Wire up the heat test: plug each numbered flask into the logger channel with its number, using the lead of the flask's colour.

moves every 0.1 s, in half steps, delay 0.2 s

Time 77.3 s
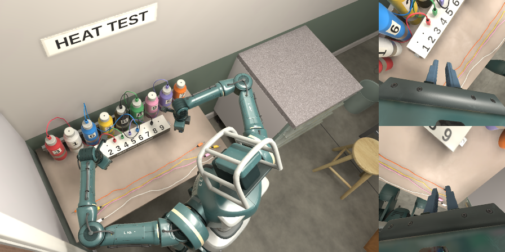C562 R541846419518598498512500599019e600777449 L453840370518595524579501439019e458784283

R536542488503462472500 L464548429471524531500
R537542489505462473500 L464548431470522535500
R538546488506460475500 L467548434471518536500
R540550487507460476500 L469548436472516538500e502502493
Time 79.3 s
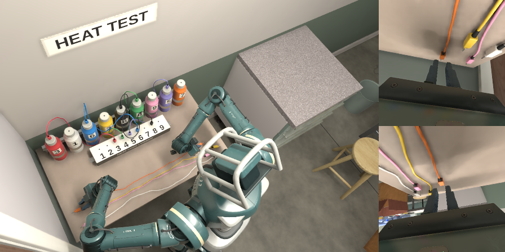C562 R568876414554575539441500581019e578793441 L428877324442575468548500412019e459793280

R507526507 L490526496
R501520501 L497522500500500500500
R500516500 L500516500
hold
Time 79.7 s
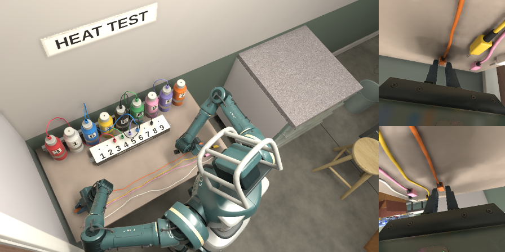C562 R572882417554575540441500581019e580795442 L424883322441574467548500412019e459795281

hold
R500506500500500500481 L500506500501500499481
hold
hold
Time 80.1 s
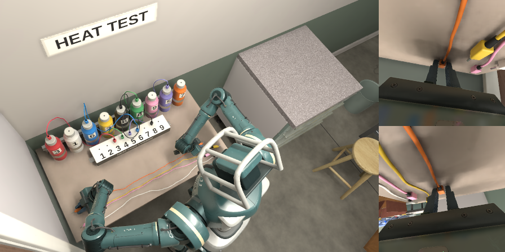C562 R572883417554574540441500581019e580796441 L424884322441574467548500413019e459796282

hold
hold
hold
R494484503496504504500 L501484507503496494500
R490458504491512511500 L505458514507490487500
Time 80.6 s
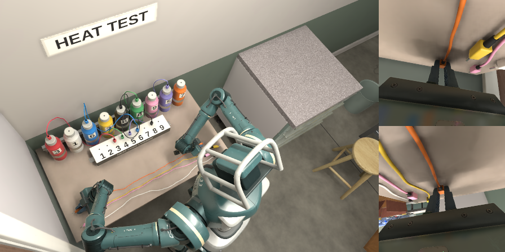C562 R572883417554574540441500581013e580796441 L424884322441574467549500413013e459796282

R484426510488524520500 L508420526513478482500
R480406517487534527500 L512400538517470478500
R475404529487540529500 L509398550520468475500e496456507
R475412538487540529500e596442519 L506410558522468474500
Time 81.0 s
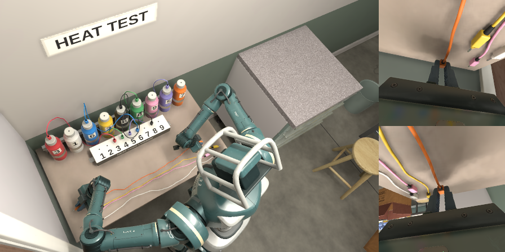C562 R570875418551580531448500586013e587790445 L425876325450580467555500417013e459792279

R474418545490540530500 L505416565523466475500
R474422548491540531500 L503424567523466478500
R474428550495540532500 L502430571526468481500
R474432553498540532500 L502434574527468482500
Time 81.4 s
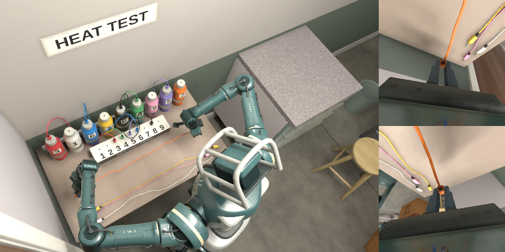C562 R565856425538592510475500597013e607777450 L426856337474592471574500433013e458784283

R474436556501540533500 L500438575527466485500
R474440559502540534500 L500442578529466486500
R472442560505538534500e551486490 L503446581530468488500
R471444559506538533500e541490491 L503450584533470488500
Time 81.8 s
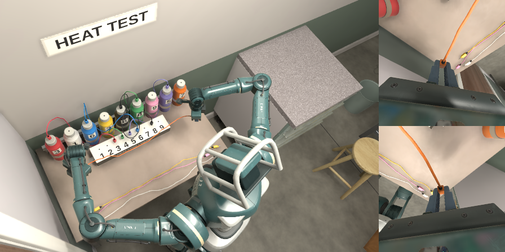C562 R559841436516599499505500600013e624774449 L426841352492599485588500453013e458781291

R469448560509536533500e534496492 L506456586534470489500
R469452560512536533500 L508460589534470492500
R468452562516536534500 L514464595537470495500
R468456562519536534500 L521470599538470496500e503500517
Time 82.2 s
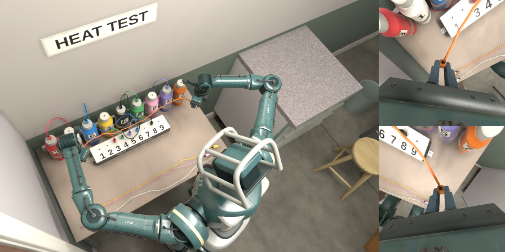C562 R553829449491600503533500595013e633772447 L427830370502600508597500475013e458779298

R469462560521534533500 L535478602540472498500e501502510
R472468558522532532500 L549484606540474501500e501506507
R478472549524526530500 L569494603538476502500
R485478539524522527500 L586502598535480502500
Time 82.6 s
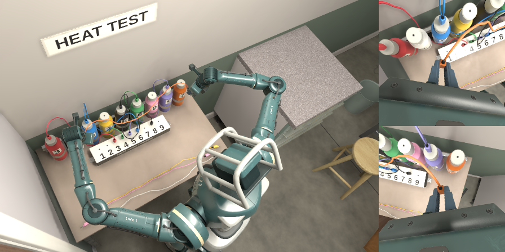C562 R546819462470593521556500583013e638772446 L432823391501594535600500497013e459779303

R492486530521518522500 L597510587532484502500
R497494523517516517500 L605518574528486503500
R500500517514512514500 L611524560524488505500e505510526
R503504511514508512500 L615530550521492505500e508510534
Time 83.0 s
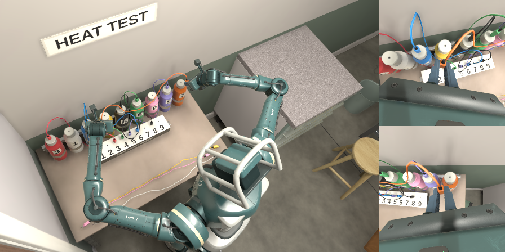C562 R542814471458580541570500572013e641774445 L449823412493582557599500512013e459782306

R506510509513506510500 L615540536517494503500
R507514507511506509500 L614550523514494500500
R507520507507504507500e510502496 L606562509511496500500
R506524506504502504500e509502497 L598578497507498502500
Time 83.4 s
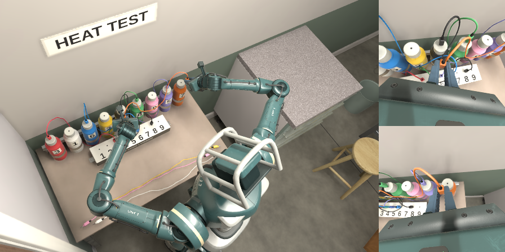C562 R543815474454571552575500566013e644777444 L474830423486572568598501519013e461786313

R504528507 L577596493504498501500
R498534513501500501500 L552608497503498500500
R485530528 L521598516503500500500
R474524539 L497576537
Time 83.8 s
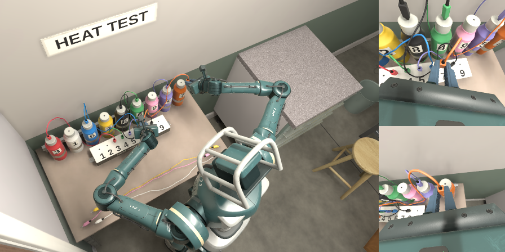C562 R544820476452568556576500565013e645778444 L495846423485568572598500521013e465798320

R471516542 L484544544e519516529
R474510533 L482520539e514500526
R487504518 L488504522
L496500507
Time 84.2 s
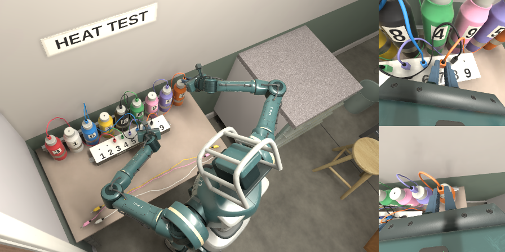C562 R539825483452567556576500565013e640779446 L496863429485567573598500521013e470808325

R500498500
hold
R500500500
R500508500503500500500 L500502497501500499500
R500514500 L502506493501500496500
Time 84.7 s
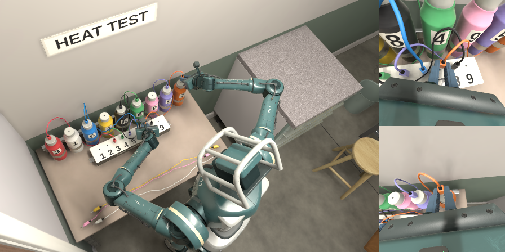C562 R537826485452567556576500565013e638779447 L495864432485567573598500521013e471808327

R499518499 L503510494
R500516500 L501508499
R500516500 L500510500
R500516500 L500512500
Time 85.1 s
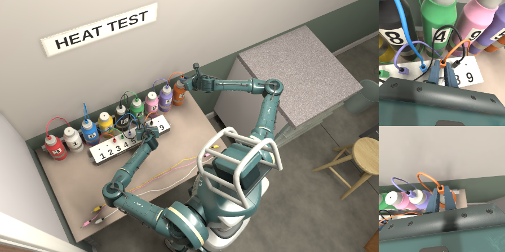C562 R537828485452566557576500565013e638779447 L495864431486567573598498521013e470809326

R500514500 L500514500
L499516501
L500514500
hold
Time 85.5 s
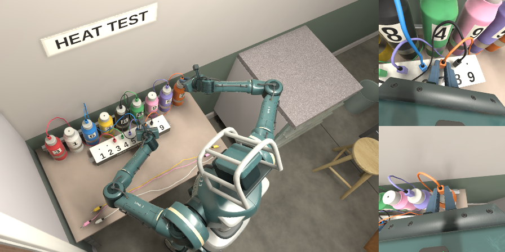C562 R537830485451566558576499565013e638780447 L495866431486566573598498521013e471810326

hold
R499528501494500497500 L500526500494500500500
R499546501492500494500 L500542500493500498500
R500558503490500493500 L499554501492500497500
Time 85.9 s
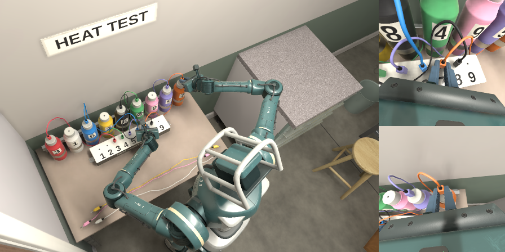C562 R537830485451566558576500565013e638780447 L495867431485566574598498521013e471811325

R500564503490500493500 L500560500490500496500
R499568504489500491500 L499562501
R499566504 L499562501487500496500
hold
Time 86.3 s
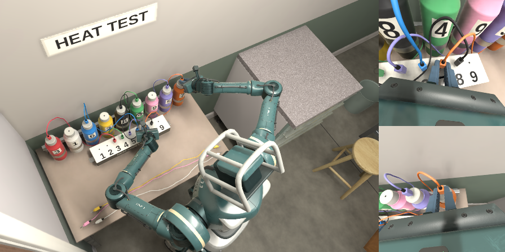C562 R537833485451566558576499565013e637781447 L495869431485566574598499521013e472813326

R499556504 L499552501e507502513
R499532501492500494500e493496501 L500528500492500497500
R500506500496500499500 L500504500496500499500
R500498500 L500496500
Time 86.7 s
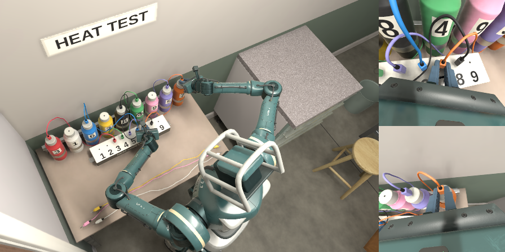C562 R537833485452566558576499565013e637782447 L495870431485566574598499521013e472812326

R500494500499500499500 L500492500499500499500
R500494500500500500500
hold
hold
